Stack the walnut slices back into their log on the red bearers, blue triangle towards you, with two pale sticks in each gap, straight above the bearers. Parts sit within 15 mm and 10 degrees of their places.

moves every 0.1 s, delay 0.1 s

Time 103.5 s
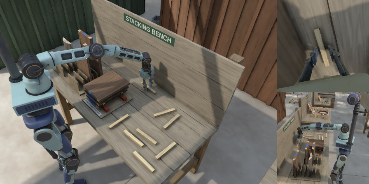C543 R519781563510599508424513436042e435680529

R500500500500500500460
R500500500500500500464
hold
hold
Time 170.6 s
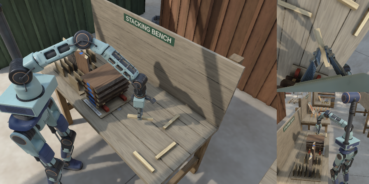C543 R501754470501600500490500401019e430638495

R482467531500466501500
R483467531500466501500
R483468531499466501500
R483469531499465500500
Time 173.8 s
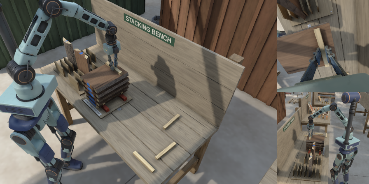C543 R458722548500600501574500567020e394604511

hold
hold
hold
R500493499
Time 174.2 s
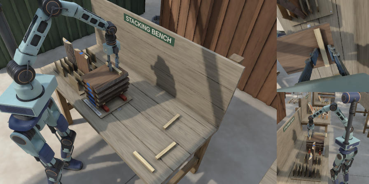C543 R458722548501600501574499567042e394604511

R500482499
R503477492
R509480478
R516487464
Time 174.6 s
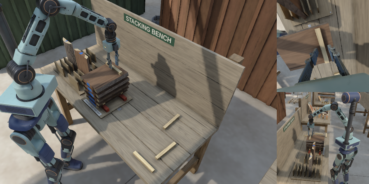C543 R458716547501600501574499567042e392601508

R520493454e506496484
R520500451
R519509450
R519514450499500500500
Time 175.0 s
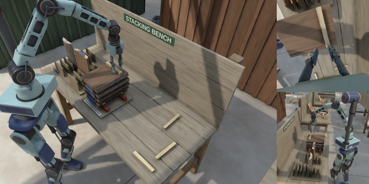C543 R466712528500600501574499567042e394599501

R518517451
R517519452
R518521451
R518522452e520511487
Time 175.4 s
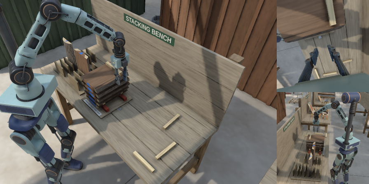C543 R474719507500600501574500567042e402601493

R517522453e520513487
R516522454e521514484
R517523452e522515481
R517522452e521517480
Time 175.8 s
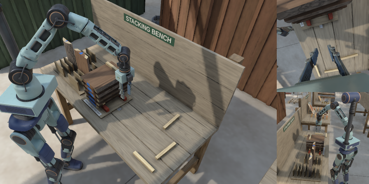C543 R481729486500600501574500567042e411607487

R516522452
R516522453
R516522453
R516523452
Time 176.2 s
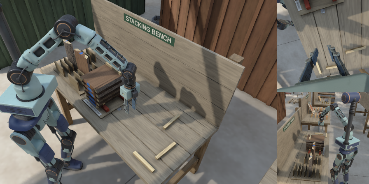C543 R489739465500600501574500567042e420615476

R516522453
R516522453
R515522453e515529476
R515522452
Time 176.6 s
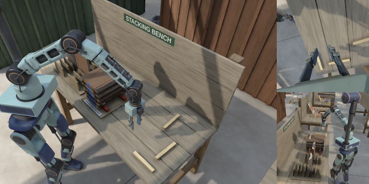C543 R496749443500600501574500567042e428627464

R516522451
R515522451
R515522453
R513520459
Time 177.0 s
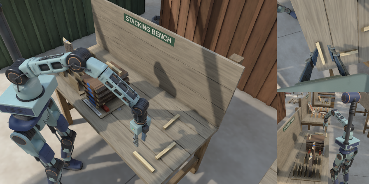C543 R502759422499600501574500567042e434643451

R510518467
R507512479
R503505491
hold
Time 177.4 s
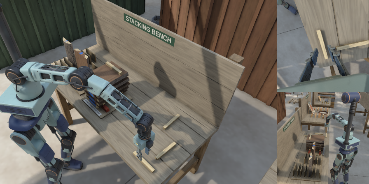C543 R507767408500600501574499567042e435659441

hold
hold
R501511501
R501522502
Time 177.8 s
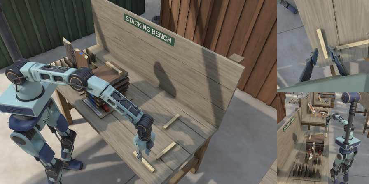C543 R507767407500600501574499567042e435659441

R500528502
R500525501499500500500
R500520500
R501515500
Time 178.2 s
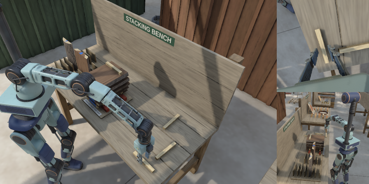C543 R507777408500600500574500567042e436668441

R500509500
hold
hold
hold
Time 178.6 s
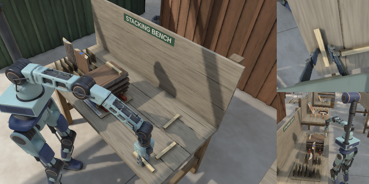C543 R507782408500600500574500567042e436672440

R500500500500500500460
R500500500500500500460
R500500500500500500460
R500500500500500500466
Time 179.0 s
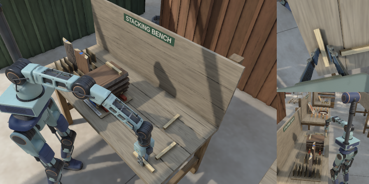C543 R507782408500600500574500567028e436672440

hold
hold
hold
hold
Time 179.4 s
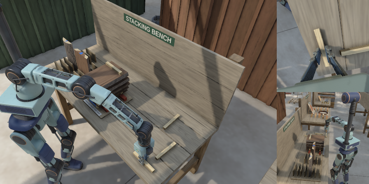C543 R507782408500600500574500567019e436672440

R500498500
R499488501
R497476503
R488469511e499453513
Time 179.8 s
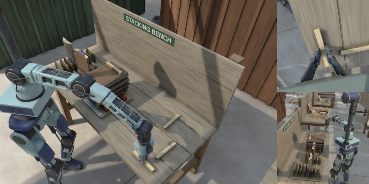C543 R507778408500600500574500567019e436669441

R477467520e496440520
R471465525
R468465528
R467466528
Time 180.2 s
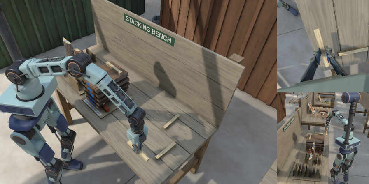C543 R497763417501600499574499567019e434644448

R466466529e477450511
R466467529e475454511
R466467530e474457516
R468468530e473463518
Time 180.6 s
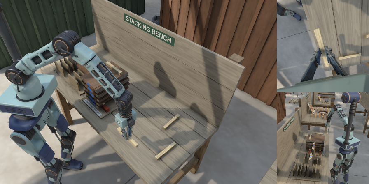C543 R482748429501600499574499567019e423621455

R467468531e470464519
R467470532e469467519
R468471533e468470519
R468472535e467473518
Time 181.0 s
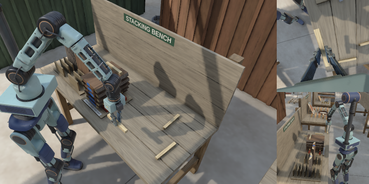C543 R468735443501600499574499567019e410604463

R467473536e465475517
R468476537e464478516
R470478539e464481514
R471480541e466484511
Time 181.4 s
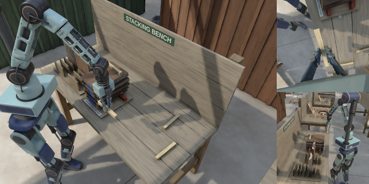C543 R454723460501600499574500567019e393592471

R471482543e467486509
R472485546e469489508
R475488547e474492507
R478491549
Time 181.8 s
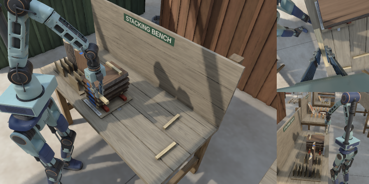C543 R441716479501600499574500567019e378586475

R480494551
R483499552
R486503553
R488505553502500500500
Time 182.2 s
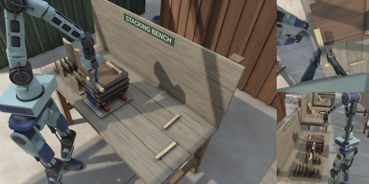C543 R433714501500600498574501567019e372584479

R489507550
R493510537
R495514524
R498514511
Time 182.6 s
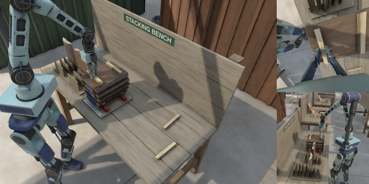C543 R429718520500600499574500567019e375586486

R500512503
R500507499
hold
hold
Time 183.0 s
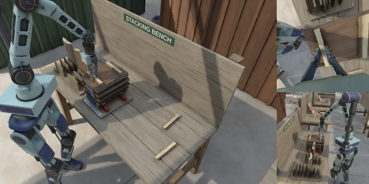C543 R428722522501600500574500567019e378588488

hold
R500501500500500501525
hold
hold
R500500499
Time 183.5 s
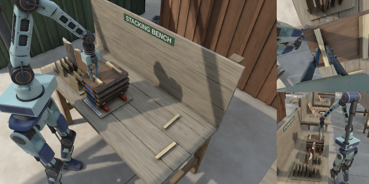C543 R428722522500600500574500567031e378588489

hold
hold
R500494500
R500483500
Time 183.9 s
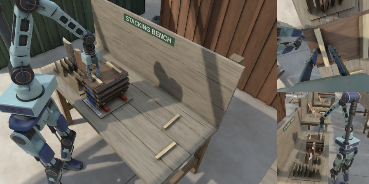C543 R428722521500600500574500567044e378588488

R503478501500504500500
R509482504500513500500
R515486507500522500500
R519487508500529500500
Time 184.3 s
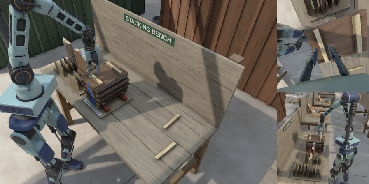C543 R430714522500600500580500560044e375586486

R519487508500532500500
R520487509500534500500e504504511
R519490509501534500500
R519492510501535500500
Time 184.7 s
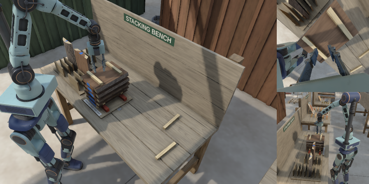C543 R439709526500600500598500517044e377588490

R519493508500534500500
R519494509500534500500
R518495509500534500500
R518497509500534500500
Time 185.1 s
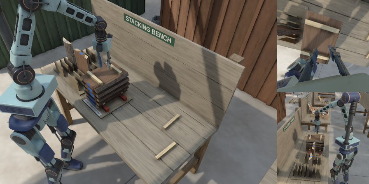C543 R447705530500600500594500465044e381590494

R518499509501533500500
R518499509501534499500
R519499509500535499500e507510517
R518500509500534500500e508511518
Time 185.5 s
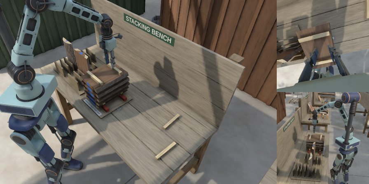C543 R455704534500600500564500423044e385594500

R518500510501534500500e509511516
R519500509501534500500
R518501508500533500500
R519501509500534500500
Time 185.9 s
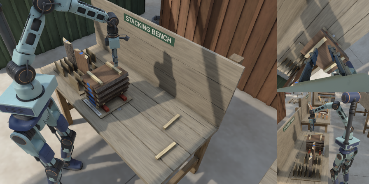C543 R463704538500600500517500401044e389599507

R519501510500534499500
R520501510500535499500
R520502510501534500500
R522502510501534500500
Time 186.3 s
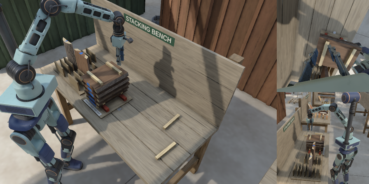C543 R472704542500600499465499406044e394606514

R523502510500535500500
R523502511500535499500
R521503511501530499500
R518504509501523500500
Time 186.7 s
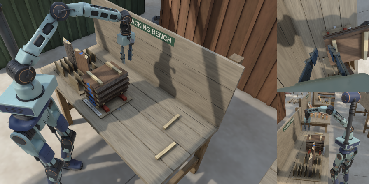C543 R482705547500600499422499437044e401616520

R512504506500515500500
R506502502
hold
R500499500501500499500
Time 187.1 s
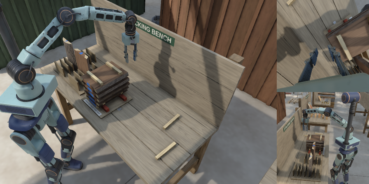C543 R487707550499600499410499457044e406622522

hold
hold
B497500502
B488500508
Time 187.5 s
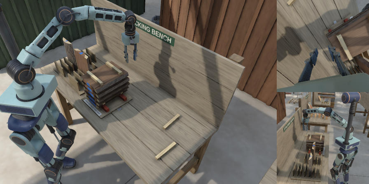C543 R487706550500600500410500457044e405622521

B475498517
B462497526
B452496533
B444495538
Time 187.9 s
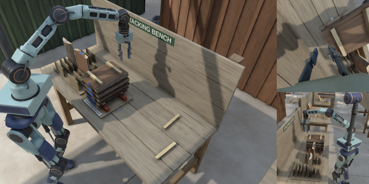C543 R474707557500600500412500453044e393622525

B439494542
R499499499 B438494543
B439494542
B444494539
